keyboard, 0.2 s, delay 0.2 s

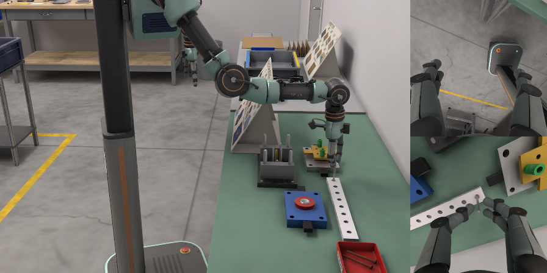R 404 695 1370, 8 100 4, 43 -6 90, 15, tips 0 -16 146, 12 16 147, -12 15 147. L -72 629 2080, 0 100 0, 24 0 -97, 126, tips 0 75 145, 12 -74 147, -12 -74 147. Base. Camera 783, -1 40 91, 100 2 0

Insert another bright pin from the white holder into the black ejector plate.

R> f2
